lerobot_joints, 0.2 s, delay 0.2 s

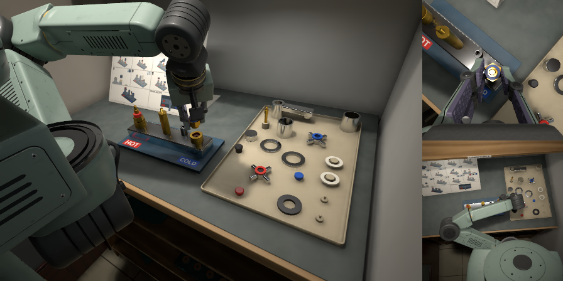R joints -80 114 55 143 74 102 64, 535 64 118, 32 35 -88, 74 -67 0, 25. Torso joints 581. Base. Camera 190 -288 403, 61 53 -59, 61 -79 -9
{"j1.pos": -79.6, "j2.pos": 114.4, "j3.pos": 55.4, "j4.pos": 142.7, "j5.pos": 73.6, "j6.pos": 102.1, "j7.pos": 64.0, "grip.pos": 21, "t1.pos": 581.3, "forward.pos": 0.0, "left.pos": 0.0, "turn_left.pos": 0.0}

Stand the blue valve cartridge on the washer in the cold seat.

{"j1.pos": -76.3, "j2.pos": 114.4, "j3.pos": 58.0, "j4.pos": 141.8, "j5.pos": 73.6, "j6.pos": 104.8, "j7.pos": 56.1, "grip.pos": 14, "t1.pos": 581.4, "forward.pos": 0.0, "left.pos": 0.0, "turn_left.pos": 0.0}
